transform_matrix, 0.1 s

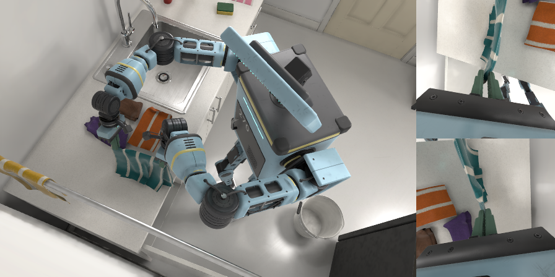R 572 -139 1087, 10 32 -94, 63 71 31, 3. L 420 -16 1083, 28 14 -95, -63 -72 -29, 11. Base. Camera 472 400 2173, -21 -38 -90, -94 34 7
right matrix: -0.771 0.629 0.104 0.572 0.625 0.713 0.319 -0.139 0.126 0.311 -0.942 1.087; gripper: 0.003
left matrix: 0.719 -0.634 0.284 0.420 -0.685 -0.716 0.138 -0.016 0.116 -0.294 -0.949 1.083; gripper: 0.011
base: 0.000 0.000 0.000

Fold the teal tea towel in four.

right matrix: -0.763 0.631 0.137 0.585 0.633 0.689 0.351 -0.127 0.128 0.355 -0.926 1.113; gripper: 0.001
left matrix: 0.704 -0.637 0.314 0.433 -0.701 -0.693 0.167 0.001 0.111 -0.338 -0.934 1.109; gripper: 0.007
